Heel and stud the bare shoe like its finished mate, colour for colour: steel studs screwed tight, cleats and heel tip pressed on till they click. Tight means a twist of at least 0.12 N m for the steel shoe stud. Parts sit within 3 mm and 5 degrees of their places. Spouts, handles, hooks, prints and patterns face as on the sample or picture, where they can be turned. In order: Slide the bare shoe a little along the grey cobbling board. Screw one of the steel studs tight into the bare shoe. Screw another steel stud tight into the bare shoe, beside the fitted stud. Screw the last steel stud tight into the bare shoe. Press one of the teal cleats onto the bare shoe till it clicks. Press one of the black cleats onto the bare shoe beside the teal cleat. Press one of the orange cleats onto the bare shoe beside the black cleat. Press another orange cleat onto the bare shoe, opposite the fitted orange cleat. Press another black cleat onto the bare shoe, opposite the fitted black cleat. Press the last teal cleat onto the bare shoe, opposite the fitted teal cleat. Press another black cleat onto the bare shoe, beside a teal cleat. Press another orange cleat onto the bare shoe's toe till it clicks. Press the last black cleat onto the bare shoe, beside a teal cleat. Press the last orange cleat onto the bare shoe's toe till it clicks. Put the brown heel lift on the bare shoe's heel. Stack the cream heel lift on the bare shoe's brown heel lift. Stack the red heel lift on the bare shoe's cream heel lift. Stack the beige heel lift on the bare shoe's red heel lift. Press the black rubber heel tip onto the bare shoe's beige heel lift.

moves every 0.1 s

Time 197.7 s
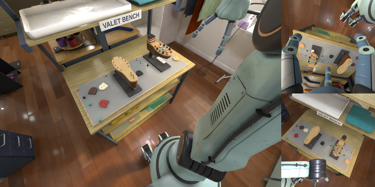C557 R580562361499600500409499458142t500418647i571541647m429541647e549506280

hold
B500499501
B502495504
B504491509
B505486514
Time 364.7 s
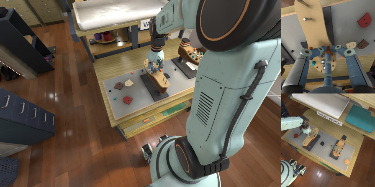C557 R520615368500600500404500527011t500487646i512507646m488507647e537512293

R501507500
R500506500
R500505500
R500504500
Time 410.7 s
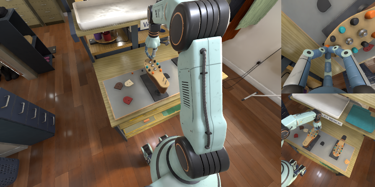C557 R518614401500600499426499433001t500491646i507503646m493503646e534530319

R483474485500527500500t500481501i516510501m483510501
R472476473501535500500i516510501m484510501
R464490464501538500500t500491500
R462506461500539500500m495503500
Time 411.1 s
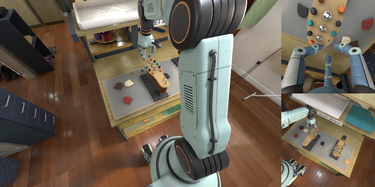C557 R505607389500600501402500478037t500473647i523513646m477513647e531523310

R464522465499540501500
R469534474499539501500
R472544491500539501500
R474549508500540500500
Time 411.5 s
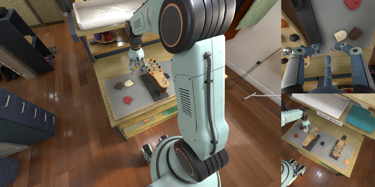C557 R492623381500600500407500537039t500472646i524514647m476514647e526522308

R478550521500540500500
R482549529500539501500
R492545535501539501500
R502541540501540501500
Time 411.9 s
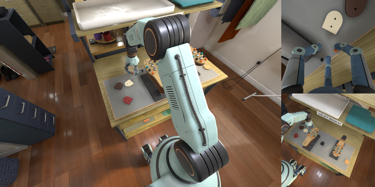C557 R486644394501600499444501583039t500472646i524514647m476514647e518539322

R517531543501539501500
R529522543501539500500
R533512537501539500500
R531507528501536500500
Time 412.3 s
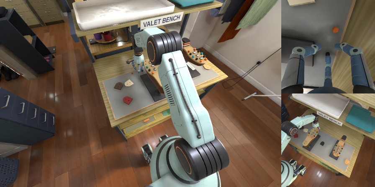C557 R497652410500600499500501600039t500472646i524514647m476514647e521555334

R523505518501528500500
R514505510501518500500
R506503505501509500500
hold
